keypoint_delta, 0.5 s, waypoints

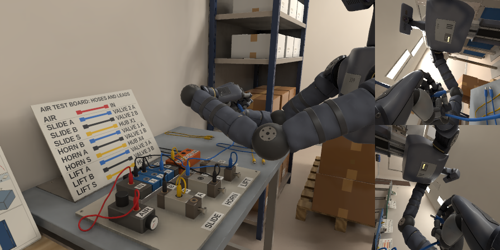R 197 200 983, -8 6 -100, 76 -64 -10, 0, tips 17 35 106, 19 55 107, 7 45 63, -10 43 56, -22 42 51. L 195 193 1003, 47 55 69, -82 57 10, 13, tips 17 -27 107, 17 -66 108, 7 -43 74, -10 -41 66, -21 -39 60. Base. Camera 1251, 0 25 97, 100 0 0

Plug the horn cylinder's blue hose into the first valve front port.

R500500500500500499500500499t502518491i505480483r500500500l500500500 L501501501503497499496502500t500498499i500502501m500500500r500500500l500500500 B500500500
